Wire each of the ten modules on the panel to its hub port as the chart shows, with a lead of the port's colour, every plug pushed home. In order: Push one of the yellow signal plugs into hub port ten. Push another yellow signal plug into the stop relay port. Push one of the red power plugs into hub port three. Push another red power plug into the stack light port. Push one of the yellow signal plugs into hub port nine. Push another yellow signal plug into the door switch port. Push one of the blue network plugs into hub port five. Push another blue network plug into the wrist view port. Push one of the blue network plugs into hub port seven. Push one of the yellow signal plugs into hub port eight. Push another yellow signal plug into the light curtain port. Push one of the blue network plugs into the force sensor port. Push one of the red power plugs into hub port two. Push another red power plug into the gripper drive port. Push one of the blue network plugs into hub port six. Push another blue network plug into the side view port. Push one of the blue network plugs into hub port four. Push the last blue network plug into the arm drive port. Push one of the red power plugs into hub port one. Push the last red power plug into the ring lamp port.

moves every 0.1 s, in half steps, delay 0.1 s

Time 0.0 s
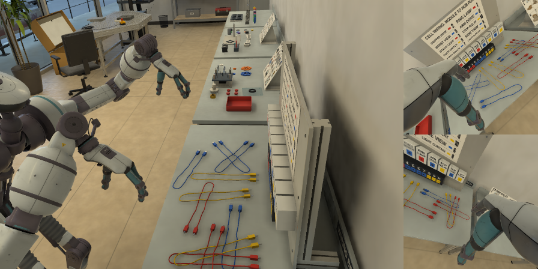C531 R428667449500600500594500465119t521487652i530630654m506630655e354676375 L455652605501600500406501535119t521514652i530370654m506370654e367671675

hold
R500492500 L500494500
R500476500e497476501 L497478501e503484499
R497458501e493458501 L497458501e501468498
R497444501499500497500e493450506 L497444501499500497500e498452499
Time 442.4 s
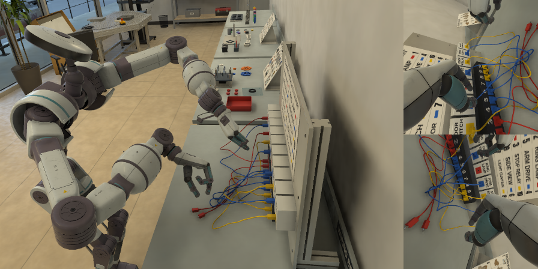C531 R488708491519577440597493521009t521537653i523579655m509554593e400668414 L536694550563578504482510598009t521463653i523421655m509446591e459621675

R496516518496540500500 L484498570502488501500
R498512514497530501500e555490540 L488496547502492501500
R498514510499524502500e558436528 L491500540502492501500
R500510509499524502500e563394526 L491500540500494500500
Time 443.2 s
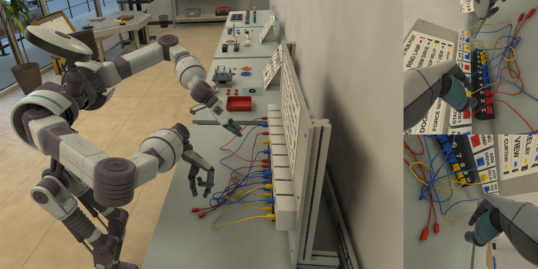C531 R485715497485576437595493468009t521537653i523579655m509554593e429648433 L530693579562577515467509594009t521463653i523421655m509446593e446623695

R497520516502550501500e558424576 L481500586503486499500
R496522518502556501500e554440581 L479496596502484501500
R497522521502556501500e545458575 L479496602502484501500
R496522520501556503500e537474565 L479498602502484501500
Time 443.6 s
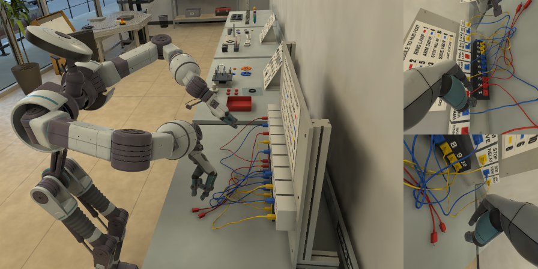C531 R483720500463577447576493436009t521537653i523579655m509554593e441631449 L526692598560577522458508590009t521463653i523421655m509446593e435624707

R494524519501556503500e530490555 L479498600502484501500
R493526516502556501500e525502546 L479496600502484501500
R493528516502554501500e519510535 L478496599502484501500
R493526515502548501500e516510529 L479496596503484499500
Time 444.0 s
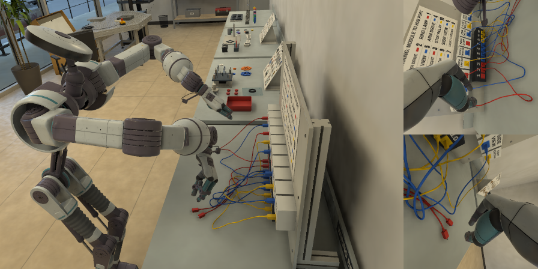C531 R481725505445577467544493411009t521537653i523579655m509554593e447628461 L521692620557577529448507585009t521463653i523421655m509446593e419627720

R495526511502538501500e513502525 L482496584503486499500
R497524507502528501500e511496525 L487498569502490501500
R498518504502516501500e507492518 L492500547502492501500
R499510502500506500500e505492513 L496500524
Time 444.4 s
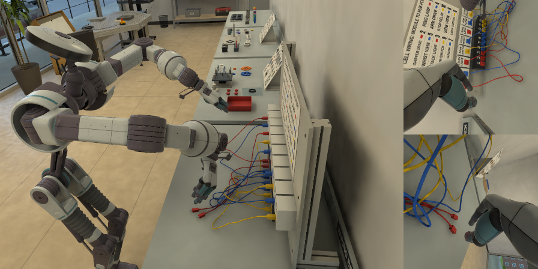C531 R480730507438577482520494402009t521537653i523579655m509554593e450628466 L517691637555576534440507580009t521463653i523421655m509446593e405631728

hold
R500502500 L499500502
hold
hold
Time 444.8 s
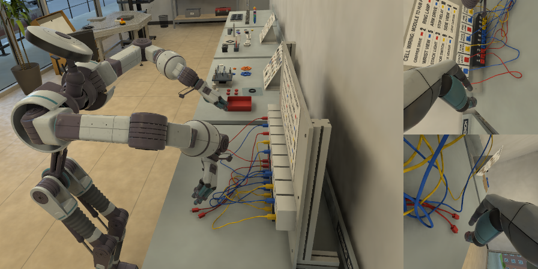C531 R480731508438577483519493402009t521537653i523579655m509554593e451627468 L516691639554576536439506579009t521463653i523421655m509446593e402632729

hold
hold
R500510500
R500522500502502501500
R500536500501504503500
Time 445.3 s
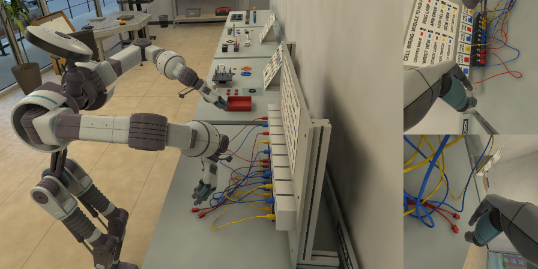C531 R480732508438577483519494402009t521537653i523579655m509554593e451628468 L516691639554576536439506579009t521463653i523421655m509446593e402632729

R500544500500504500500
R500546500
R500538500500502500500
R500526500e504514511
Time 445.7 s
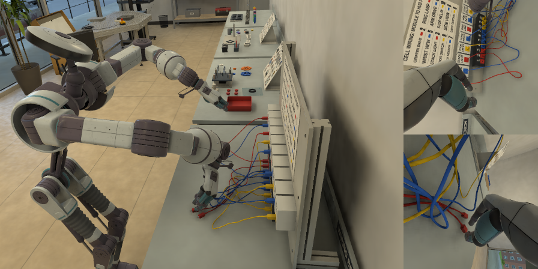C531 R480741508437576485516494402009t521537653i523579655m509554593e452634469 L516691639554576536439506579009t521463653i523421655m509446593e402632729

R500516500
hold
hold
hold
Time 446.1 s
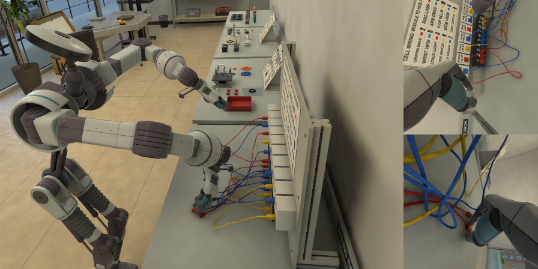C531 R480744508437576485516494401009t521537653i523579655m509554593e452636470 L516692639554576536439506579009t521463653i523421655m509446593e402632729

R500500500
hold
R500502500
hold
R500500500
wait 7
R500502500
R500504500
R500500500
hold
Rt501499500
Rt501500500
hold
hold
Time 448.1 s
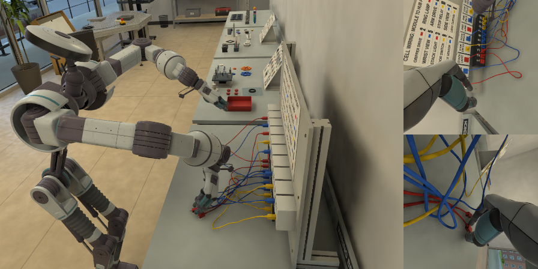C531 R480744508437576485516494401009t521537653i523579655m509554593e452636470 L516691639554576536439506579009t521463653i523421655m509446593e402632729

Rt501500500i500499500
Rt500503500i500496500
Rt500504500i500495500
Rt500504500i501494500
Rt500504500i501494500
Rt500499500i500498500
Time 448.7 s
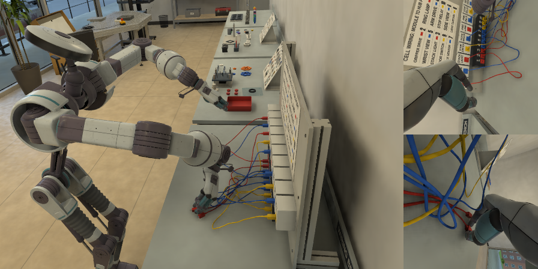C531 R480744508437576485516494401004t521540653i524574655m509554593e452636470 L516691639554576536439506579009t521463653i523421655m509446593e402632729

Rt501508498i501491497m500500498
Rt502517495i503483494m500499496
Rt503523492i504479491
Rm500500496
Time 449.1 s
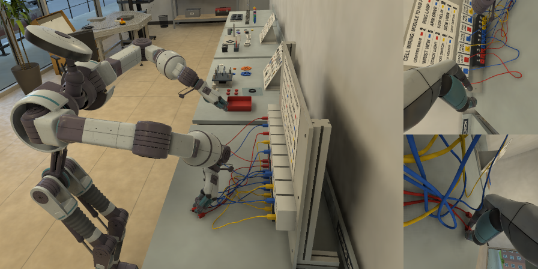C531 R480744508437576485516494401002t521541653i524571655m509554592e452636470 L516691639554576536439506579009t521463653i523421655m509446593e402632729

Rt503522492i503479491m500500496
Ri503478492m500500496
Rm500500496
hold
